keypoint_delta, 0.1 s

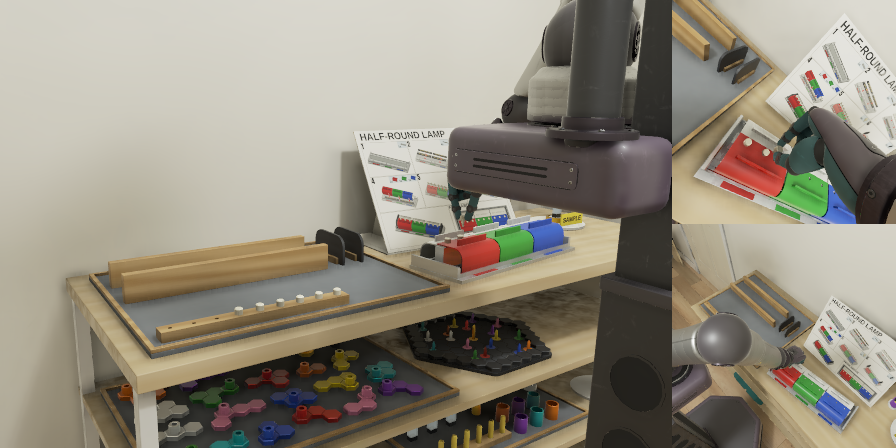R 263 253 1238, 0 100 -1, -63 0 77, 2, tips 15 34 125, 16 57 126, 7 44 65, -10 41 58, -22 41 52. Base. Camera 369, 0 22 98, 100 -1 0

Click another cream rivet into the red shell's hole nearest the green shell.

R526512518497499505503499498t501508498i501490497m500500500r500501499l501499500
